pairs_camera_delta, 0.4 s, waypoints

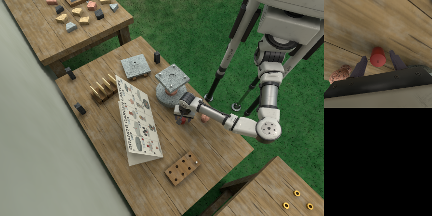R 123 66 1100, 0 46 89, -98 -20 10, 64. Base. Camera 1042, 0 -46 -89

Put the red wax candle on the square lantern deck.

position x=+0 y=+1 z=+3 grip=-40 | base forward=+0 left=+0 turn_left=+0.0
